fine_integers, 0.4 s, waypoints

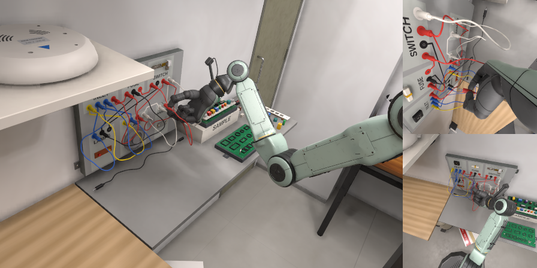R 567 417 277, -20 98 -6, 20 -2 -98, 0, tips 22 42 129, 25 66 131, 8 54 76, -13 52 68. Base. Camera -302 610 790, 78 -29 -55, -26 -96 13
56722,41725,27711,-16026,-3222,55,0,2210,4170,12888,2468,6576,13103,796,5394,7614,-1332,5211,6757,0,0,0

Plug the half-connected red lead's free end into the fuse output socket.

62115,45612,28725,-16282,397,882,11,2230,4852,12572,2561,6073,12867,796,5370,7641,-1331,5220,6758,11,1,-6
